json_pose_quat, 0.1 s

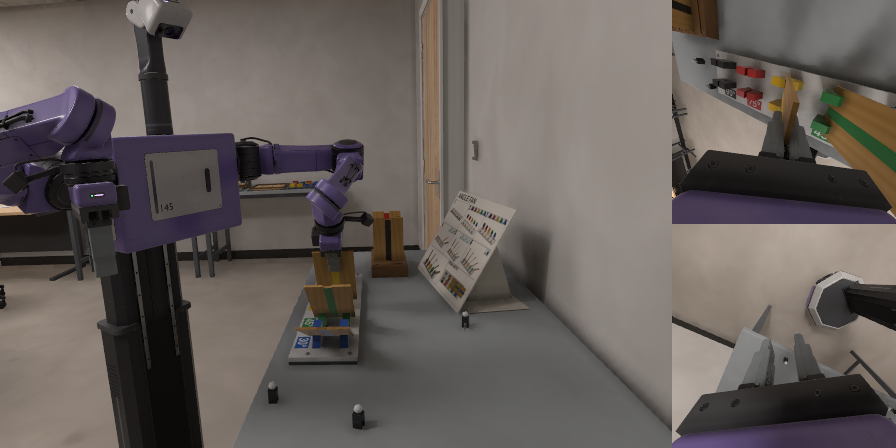R 372 -340 300, 0 0 -100, -94 33 0, 30. L 378 228 153, -26 43 -86, 45 -74 -50, 9. Base. Camera 1041 -674 472, -58 80 -19, 81 58 -5
{"right": {"position": [0.372, -0.340, 0.300], "rotation": [0.002, -0.578, 0.816, 0.001], "gripper": 0.030}, "left": {"position": [0.378, 0.228, 0.153], "rotation": [0.251, -0.930, -0.259, 0.072], "gripper": 0.009}, "base": [0.000, 0.000, 0.000]}

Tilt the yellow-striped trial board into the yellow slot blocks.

{"right": {"position": [0.371, -0.340, 0.300]}, "left": {"position": [0.376, 0.232, 0.146], "gripper": 0.000}}
